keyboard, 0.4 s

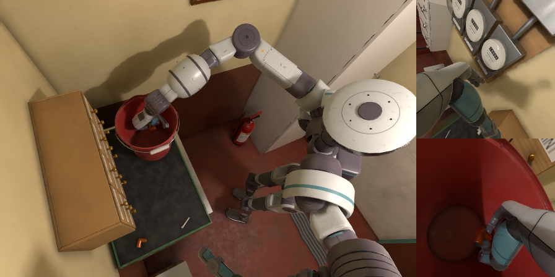R -165 1065 557, 18 94 30, -92 27 -28, 8, tips 24 37 133, 27 75 135, 9 56 79. L 48 464 -79, -80 50 34, 11 -44 89, 119, tips 21 14 152, 30 -130 154, 6 -130 154. Camera 1202, 12 90 42, 99 -13 0

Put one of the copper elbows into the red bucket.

R> d8 f67 w3 e8 l8 x8
